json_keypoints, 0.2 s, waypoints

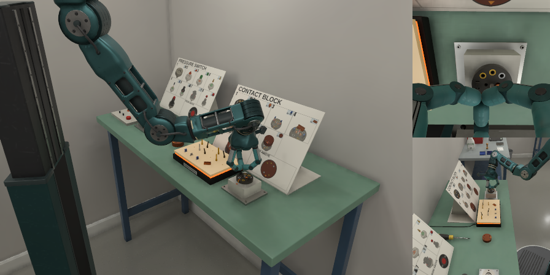R 510 14 83, 0 0 -100, 2 -100 0, 3, tips 0 -9 136, 8 5 136, -9 5 136. Base. Camera 288 -900 650, 10 90 -43, 99 -11 -1
{"arm": {"points": [509.7, 14.1, 203.3, 509.6, 25.7, 83.3, 510.1, 3.0, 83.2], "thumb": [0.0, -9.4, 135.9], "index": [8.3, 4.8, 135.7], "middle": [-8.7, 5.0, 135.8]}, "base": [0.0, 0.0, 0.000]}

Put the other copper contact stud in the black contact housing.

{"arm": {"points": [513.6, 8.8, 196.2, 513.9, 18.4, 76.2, 514.3, -1.6, 76.2], "thumb": [0.0, -7.5, 134.3], "index": [5.4, 2.8, 133.6], "middle": [-4.9, 3.2, 133.4]}}
